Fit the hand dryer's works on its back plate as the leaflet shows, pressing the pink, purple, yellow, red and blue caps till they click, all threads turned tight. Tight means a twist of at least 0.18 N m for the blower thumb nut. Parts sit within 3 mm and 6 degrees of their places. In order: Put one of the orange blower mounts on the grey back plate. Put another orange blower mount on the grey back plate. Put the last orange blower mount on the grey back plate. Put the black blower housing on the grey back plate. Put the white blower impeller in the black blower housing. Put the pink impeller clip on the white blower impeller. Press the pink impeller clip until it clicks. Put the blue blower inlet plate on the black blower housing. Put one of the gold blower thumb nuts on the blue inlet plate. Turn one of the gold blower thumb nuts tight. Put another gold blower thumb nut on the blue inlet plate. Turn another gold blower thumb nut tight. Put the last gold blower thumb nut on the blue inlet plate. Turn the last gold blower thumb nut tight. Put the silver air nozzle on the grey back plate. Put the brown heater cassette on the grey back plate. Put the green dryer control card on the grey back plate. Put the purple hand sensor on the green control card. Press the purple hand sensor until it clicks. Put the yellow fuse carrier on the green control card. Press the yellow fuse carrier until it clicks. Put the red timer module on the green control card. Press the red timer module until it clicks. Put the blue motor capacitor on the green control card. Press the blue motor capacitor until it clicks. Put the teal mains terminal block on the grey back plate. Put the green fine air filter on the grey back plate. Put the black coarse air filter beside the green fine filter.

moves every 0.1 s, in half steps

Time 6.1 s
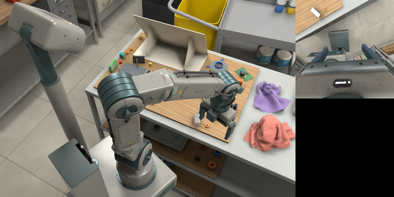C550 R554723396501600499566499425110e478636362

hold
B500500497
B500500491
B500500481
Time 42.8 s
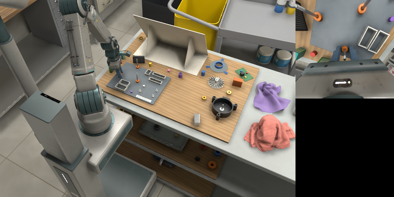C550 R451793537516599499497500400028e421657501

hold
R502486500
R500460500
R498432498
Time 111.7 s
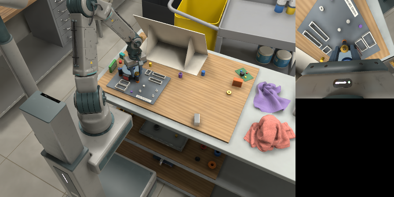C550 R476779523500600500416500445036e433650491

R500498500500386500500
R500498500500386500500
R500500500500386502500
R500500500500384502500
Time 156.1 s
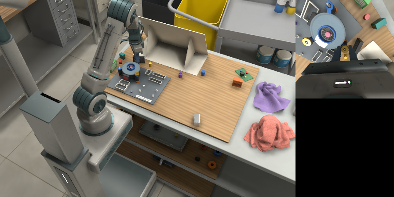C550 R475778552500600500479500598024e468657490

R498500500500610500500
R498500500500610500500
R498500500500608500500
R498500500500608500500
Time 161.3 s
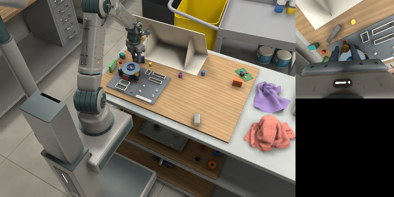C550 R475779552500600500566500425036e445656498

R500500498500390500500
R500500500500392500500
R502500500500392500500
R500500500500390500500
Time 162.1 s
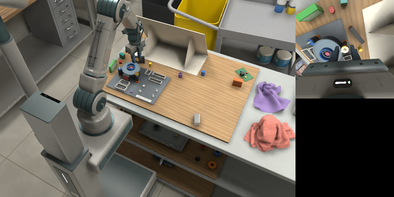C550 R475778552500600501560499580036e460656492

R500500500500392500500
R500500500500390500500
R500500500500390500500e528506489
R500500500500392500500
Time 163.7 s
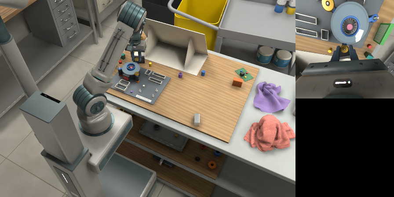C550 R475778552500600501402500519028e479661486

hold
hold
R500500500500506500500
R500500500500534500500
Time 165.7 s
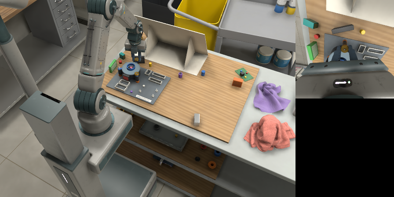C550 R475778552500600500596500472024e450656497

R498500500500610500500
R498500500500608500500
R498500500500608500500
R498500500500610500500
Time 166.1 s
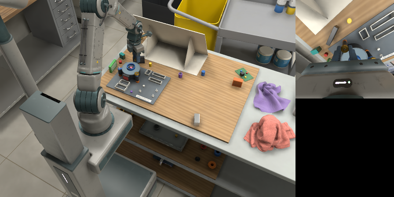C550 R475779552500600500553500415024e442656500

R498500500500610500500
R498500500500610500500
R498500500500608500500
R498500500500608500500
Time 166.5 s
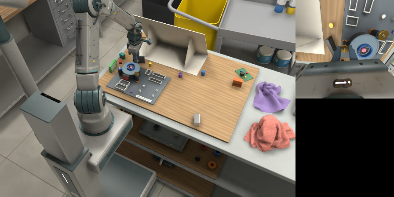C550 R475779552500600500464500407024e435658503

R500500500500610500500
R500500500500612500500
R500500500500612500500
R500500498500612500500
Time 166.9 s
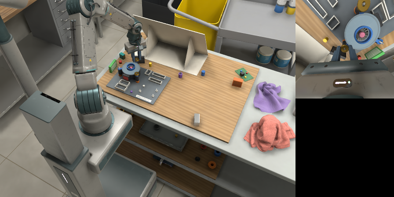C550 R475779552500600500411500454025e427662506

R500500498500612500500
R498500498500610500500e456526517
R498500500500608500500
R498502500500598500500
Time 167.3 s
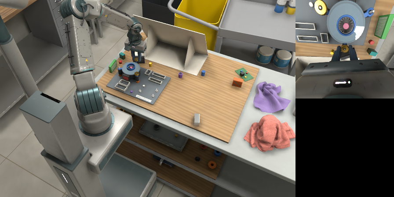C550 R475779552500600500406500535025e418667510

R498502500500580500500
R498502498500548500500
hold
hold
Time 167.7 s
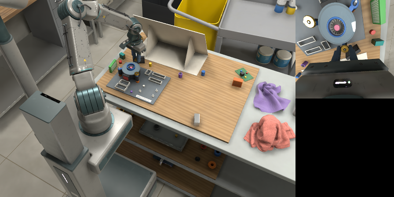C550 R475779552500600500425500567025e415669511

R498502500500502500510
hold
R500496500500498500500
R496474500498492500500
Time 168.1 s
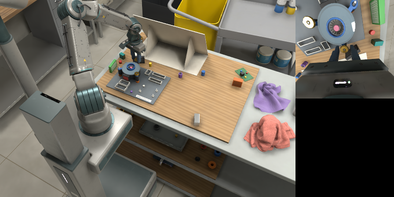C550 R474778552500600500425500566035e414669511

R486450504498484502500
R458440513494456504500
R437440520490428504500
R427446530486414504500
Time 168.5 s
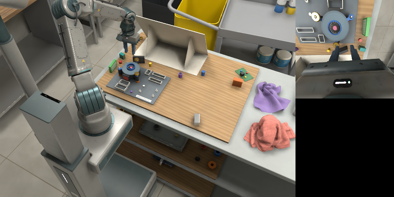C550 R464765555499600494405501532035e412663505

R429452538484412504507
R446474562480418501500
R462498585478424499500
R475516599478426495500e498580570
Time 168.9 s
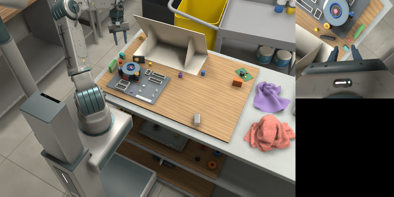C550 R454760567505598482403501478042e410668509

R491520600480428493500e502588570
R519530593484428490500
R549540589488428490500
R565544588490428490500
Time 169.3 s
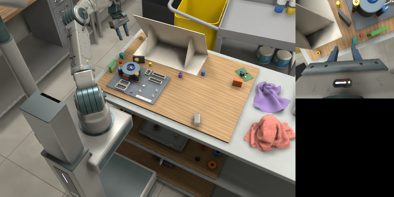C550 R459768591526594477434500425042e413687523

R567544588494426488500
R565546590496426488500
R563544592498426486500
R565542592500428486500
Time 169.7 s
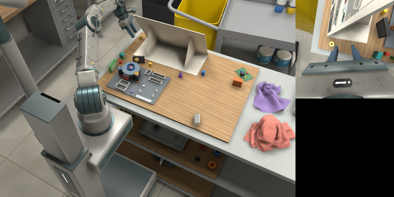C550 R472778610544590493484500401042e423704531

R559542586500432486500
R542540561502450490500
R523538533504474494500
R508522514504490498500
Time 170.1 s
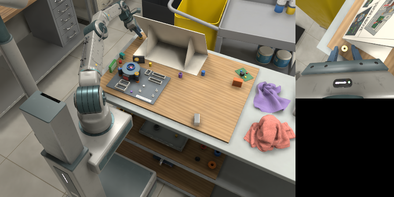C550 R480786621549587507514500401042e429715534

hold
hold
hold
R502516500500500500500
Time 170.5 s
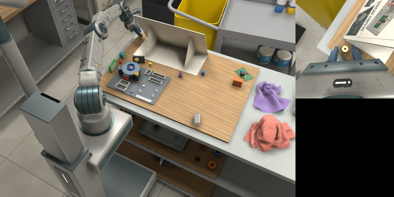C550 R480786622549587508515501401042e429715534

R504532502
R504536502
R502528500
R500516498
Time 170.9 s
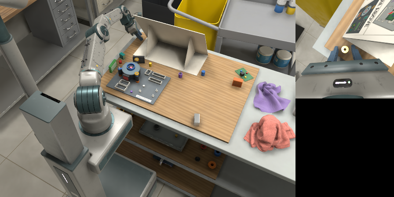C550 R480793622549587508515500401042e431720534

hold
hold
R500500500500500500473
hold
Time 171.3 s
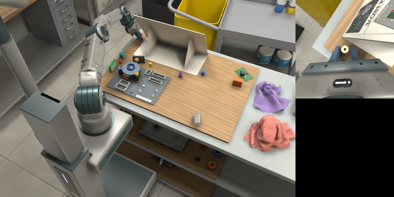C550 R480794622549587508515500401025e430720534

R500500500
hold
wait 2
R498474496
R492448488
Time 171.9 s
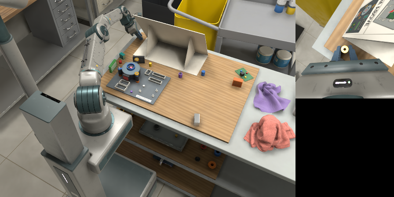C550 R480792622549587508515500401025e430718534

R473440461
R456450433500502500500
R445462416500504500500
R445476408
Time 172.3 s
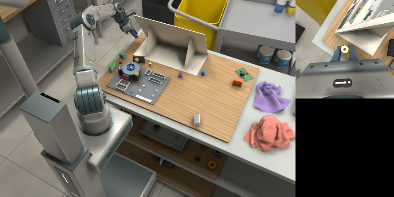C550 R472781609549587508514501401025e416696528

R449482405498504500500e424426448
R451482403e432434446
R455482399500504500500
R461480397500504500500
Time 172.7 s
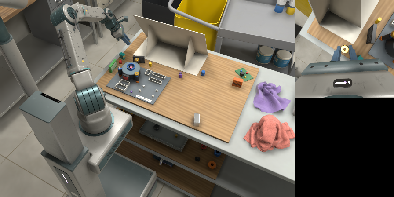C550 R462778591549587507513501401025e401680515

R467480397498504500500
R469482397498504500500
R475482395498504498500
R479482393498504498500
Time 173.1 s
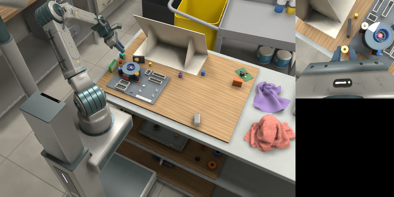C550 R454773566550587506510501401025e393668501

R485482394500504500500
R489482396500504500500
R491484404
R494490418498502500500
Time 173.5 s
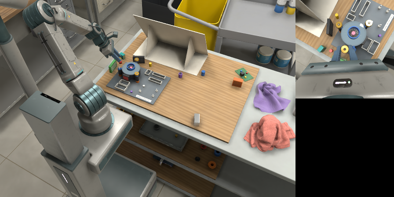C550 R452770546550587505508501400024e389658485

R499508452
R502524484
R500520500
R500506500500502500500
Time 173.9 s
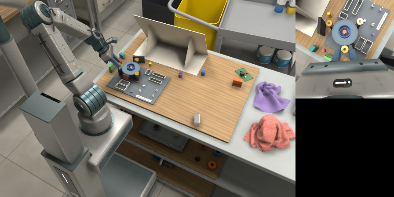C550 R451772537550587504508500400024e388657484

hold
hold
R500506502
R500512500
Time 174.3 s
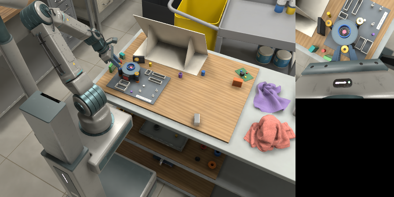C550 R451773537550587504507501400024e388658485

R500514500
R500512500
R502512500
R502512500
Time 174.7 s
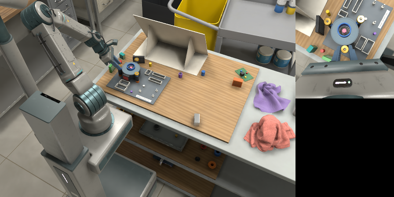C550 R452776537550587504507501400024e387660487

R500508500
R500504500
hold
hold
R500504500500500500512
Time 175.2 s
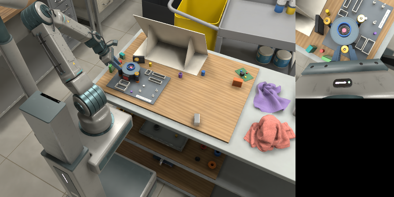C550 R452776537550587504507500400024e387660487

hold
hold
hold
R500498500500500504500
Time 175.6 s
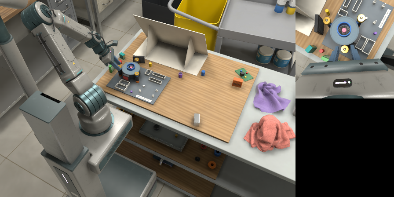C550 R451777537550587504507500400036e387660487

R500494500500500510500
R500492500499500520500
R498498498497500528500
R500502500497500534500
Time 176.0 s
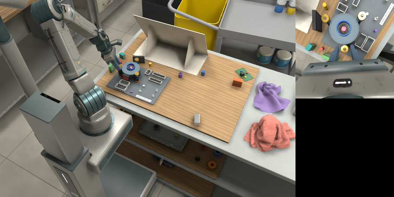C550 R451776537538593503507500400036e399654487

R498502500497500536500
R498500500499500536500
R496500500499500534500
R496498500497500530500
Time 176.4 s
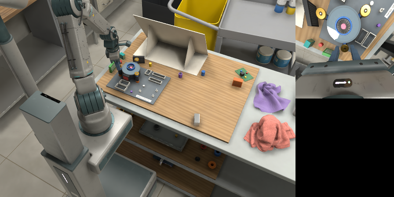C550 R451776537513599501507500400036e419648488

R498498500499500524500
R498500500498484516500
R500502500498454506500
R500502500500426502500
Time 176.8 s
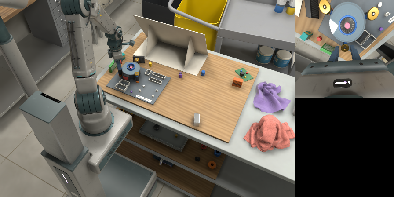C550 R450776537500600500523500403036e428648488

R500500500500408500500
R502500500500398500500
R500502500500394500500
R500502500500392500500
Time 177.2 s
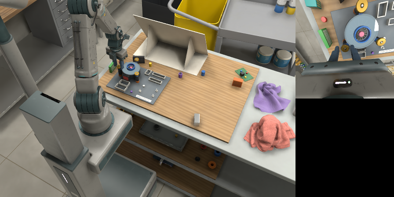C550 R450776537500600500588500453036e434647487

R500502498500392500500
R500502500500394500500
R500502500500394500500
R500502500500394500500
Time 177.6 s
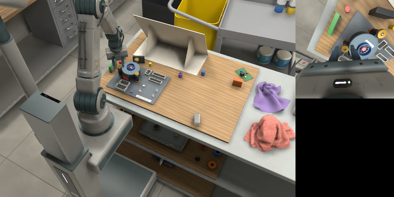C550 R450777537500600501595500532036e441647486

R500502500500394500500
R502502500500394500500
R500502500500394500500
R500500500500394500500
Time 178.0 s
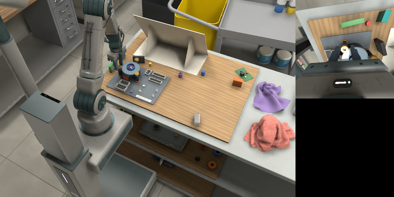C550 R451777537500600500551500586036e448647485

R500500500500394500500
R500502498500394500500
R500502498500394500500
R500502500500394500500
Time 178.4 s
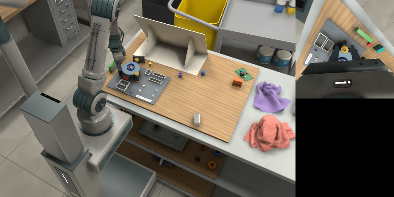C550 R450777537500600500464500593036e455649484

R500500500500394500500e528506495
R500500500500394500500
R500500500500394500500
R502500500500400500500
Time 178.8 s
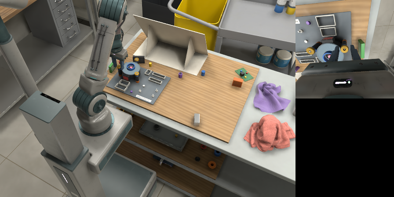C550 R451777537500600500408500539036e462650483

R502500500500414500500
R500500500500440500500
R500500500500472500500
R500500500
